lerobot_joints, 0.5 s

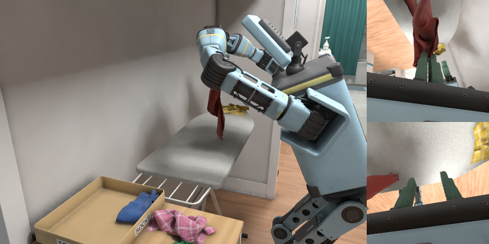R joints 141 57 -86 90 -75 115 -140, 482 -376 1170, 0 0 -100, -7 -100 0, 49. L joints 141 8 -78 79 119 -75 137, 449 -125 1238, 2 -56 -83, 85 -42 31, 4. Torso joints 418. Base. Camera 155 1249 1466, 30 -90 -33, -95 -32 -1
{"right_j1.pos": 140.7, "right_j2.pos": 57.4, "right_j3.pos": -85.6, "right_j4.pos": 89.9, "right_j5.pos": -75.0, "right_j6.pos": 115.4, "right_j7.pos": -139.5, "right_grip.pos": 44, "left_j1.pos": 140.8, "left_j2.pos": 7.7, "left_j3.pos": -77.6, "left_j4.pos": 79.2, "left_j5.pos": 118.7, "left_j6.pos": -75.3, "left_j7.pos": 137.3, "left_grip.pos": 4, "t1.pos": 418.0, "forward.pos": 0.0, "left.pos": 0.0, "turn_left.pos": 0.0}

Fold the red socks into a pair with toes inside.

{"right_j1.pos": 140.7, "right_j2.pos": 57.3, "right_j3.pos": -85.6, "right_j4.pos": 89.9, "right_j5.pos": -75.0, "right_j6.pos": 115.4, "right_j7.pos": -139.5, "right_grip.pos": 44, "left_j1.pos": 137.5, "left_j2.pos": 12.6, "left_j3.pos": -78.2, "left_j4.pos": 82.5, "left_j5.pos": 117.6, "left_j6.pos": -77.3, "left_j7.pos": 132.5, "left_grip.pos": 2, "t1.pos": 418.0, "forward.pos": 0.0, "left.pos": -0.3, "turn_left.pos": 0.0}
